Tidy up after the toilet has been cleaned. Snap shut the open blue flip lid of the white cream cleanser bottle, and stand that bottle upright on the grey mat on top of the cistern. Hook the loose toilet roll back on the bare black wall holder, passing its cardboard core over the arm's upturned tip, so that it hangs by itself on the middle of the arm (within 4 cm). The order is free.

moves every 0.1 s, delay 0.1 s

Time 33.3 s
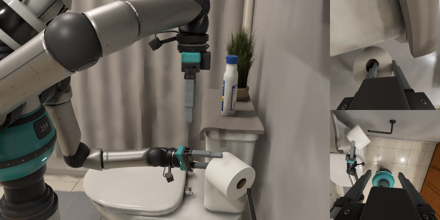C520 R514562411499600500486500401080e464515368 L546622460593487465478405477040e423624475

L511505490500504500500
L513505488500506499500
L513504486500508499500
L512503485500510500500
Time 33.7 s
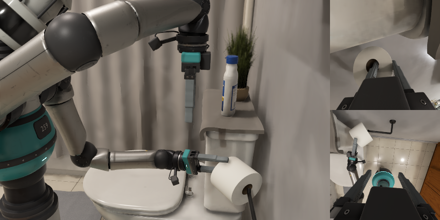C520 R514562411499600500486500401080e464515368 L551624456590486458475405478040e429623474

L511502485500512501500
L510501486500513501500
L508501486500513500500
L507502486500512500500
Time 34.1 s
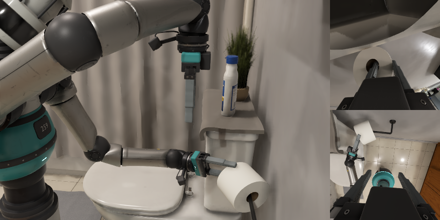C520 R514562411499600500486500401080e464515368 L556625449581487443472405483040e440619477

L507502485500511500500
L506501485501510500500
L504501485502508500500
L502501489502505501500
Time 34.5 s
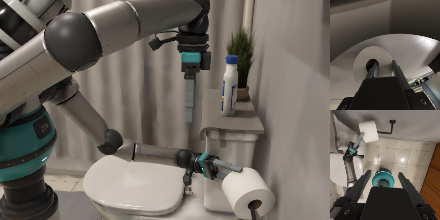C520 R514562411499600500486500401080e464515368 L559625442570487430470406487040e451613478

L501501493501503501505
L501500497
L500500499
hold
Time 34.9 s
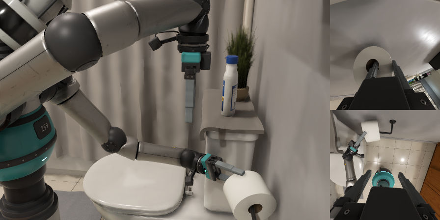C520 R514562411499600500486500401080e464515368 L559626440568489427470405487040e455611478

hold
hold
L500500500500501500526
hold
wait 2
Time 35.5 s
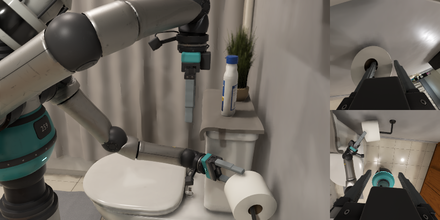C520 R514562411499600500486500401080e464515368 L559626440567489427470405487057e455611478

hold
hold
L499500501
L497501503
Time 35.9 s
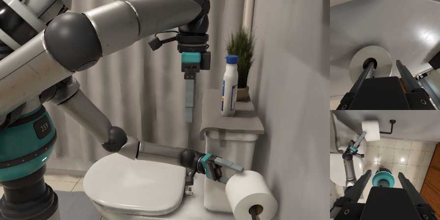C520 R514562411499600500486500401080e464515368 L559625440567489427470405487066e455611478

L494501506
L490502511
L488502514
L488502514500499500500e485508505
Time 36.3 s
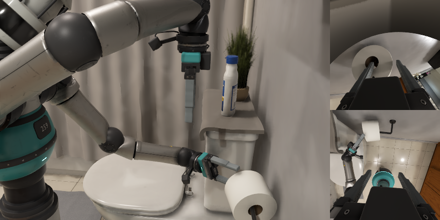C520 R514562411499600500486500401080e464515368 L556626443567489427470405487066e452612480

L491501512500497500495e486508501
L498501508499494500500e488507498
L505500506498491501495e490506495
L509500504498489502500
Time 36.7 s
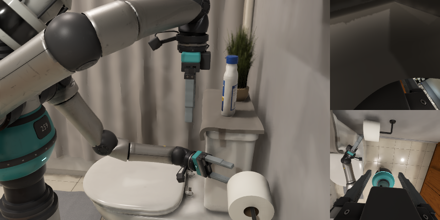C520 R514562411499600500486500401080e464515368 L554627448572489431471405486057e446615481

L510499503499488502495
L511499503499488502500
L510500503499489501495
L510500503499489501500
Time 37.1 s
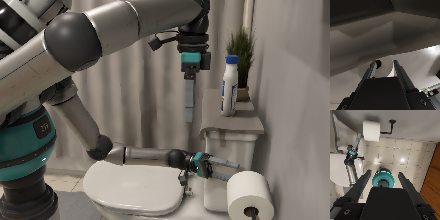C520 R514562411499600500486500401080e464515368 L558626449583490445477404483047e443618477

L508500502499490501495
L506500501499493501500
L503500501499496501495
hold
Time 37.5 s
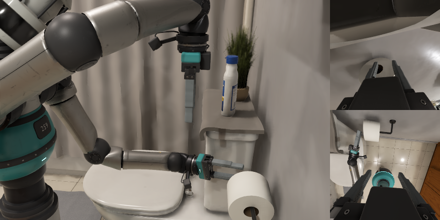C520 R514562411499600500486500401080e464515368 L561627450589491456481404482037e441619473

L500500500500499500495
hold
L500500500500500500495
hold
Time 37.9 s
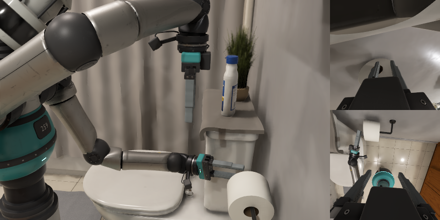C520 R514562411499600500486500401080e464515368 L561626450590491457481403482027e441619472

L500500500500500500495
hold
L500500500500500500495
hold
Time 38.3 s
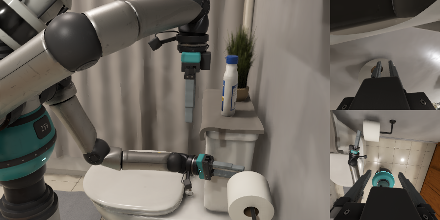C520 R514562411499600500486500401080e464515368 L561626450590491457481403482017e441619472

L500500500500500500495
hold
L500500500500500500497
hold
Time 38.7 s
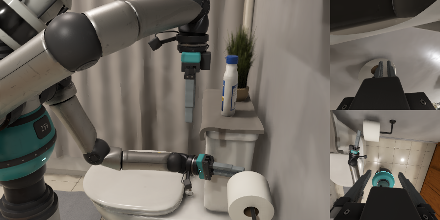C520 R514562411499600500486500401080e464515368 L561626450590491457481403482007e441619472

L500500500500500500497
hold
L500500499
L500500496
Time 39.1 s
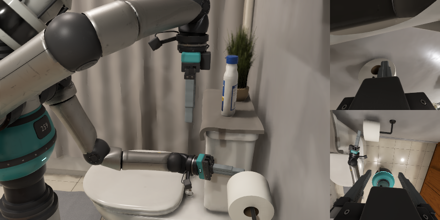C520 R514562411499600500486500401080e464515368 L561627450590491457481403482000e441619472

L499500492
L498500488
L498500485
L498500483
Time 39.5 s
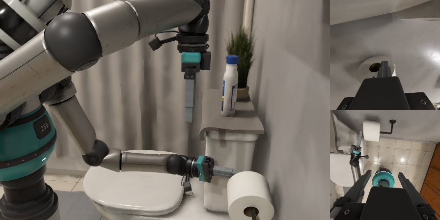C520 R514562411499600500486500401080e464515368 L561627446590491457481403482000e441620471

L497500482
L497500482
L498500483e498501488
L498500484e498501488
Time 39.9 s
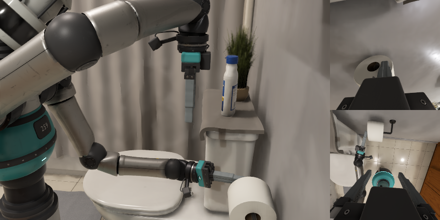C520 R514562411499600500486500401080e464515368 L560626439590491457481403482000e439620467

L498500487e498500491
L498501491
L499501495
hold
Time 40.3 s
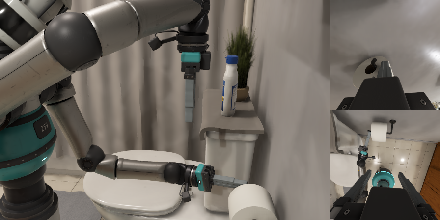C520 R514562411499600500487500401080e464514368 L559626434590491457481403482000e439620463

hold
hold
L496500502
L490500504
L482499507
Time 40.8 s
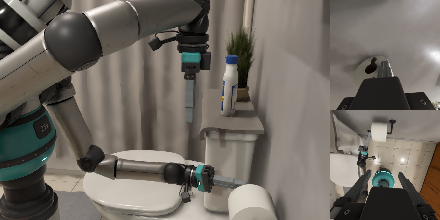C520 R514562411499600500486500401080e464515368 L558627434590491457481403482000e438621463

L476499509500501500540
L472498509500501500540
L471497508500500500540e471506509
L470496507500500500540
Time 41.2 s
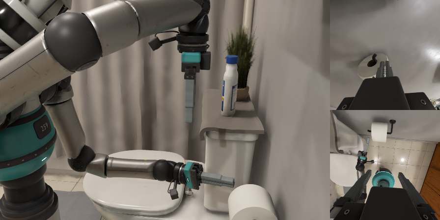C520 R514562411499600500486500401080e464515368 L549626437590491457482403482008e428623468

L470495507500500499540
L471495506500500499540
L474496506499500500540
L481497504499500500536
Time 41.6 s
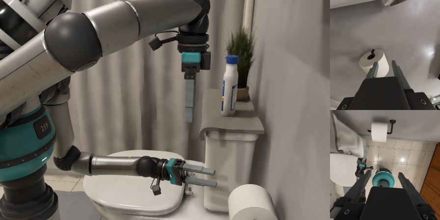C520 R514562411499600500486500401080e464515368 L536625440590491457482403481044e414625472

L488498502
L495499501
hold
hold
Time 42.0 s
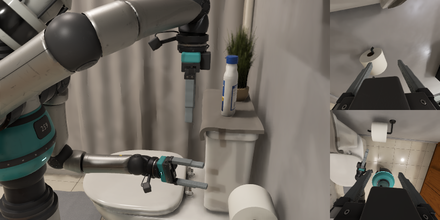C520 R514562411499600500486500401080e464515368 L530624442590491457482403482079e409624474

hold
L500500500
hold
hold
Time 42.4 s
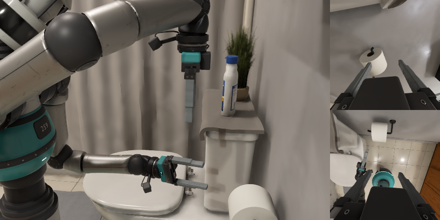C520 R514562411499600500486500401080e464515368 L530624442590491457482403482080e409624474

hold
hold
hold
hold
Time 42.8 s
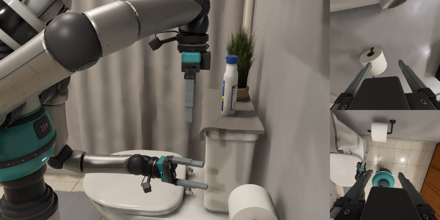C520 R514562411499600500486500401080e464515368 L530624442590491457482403482080e409624474

done
